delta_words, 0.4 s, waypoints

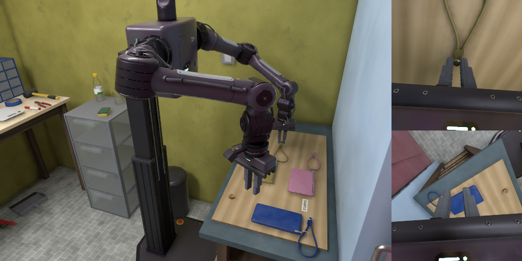R 140 523 626, 0 100 0, -63 0 78, 20. L 415 740 1249, 0 100 -1, -98 0 21, 12. Base. Camera 1650, -2 47 88, 100 4 0

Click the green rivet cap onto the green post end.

R right 0 L down 4 away 5 close 12
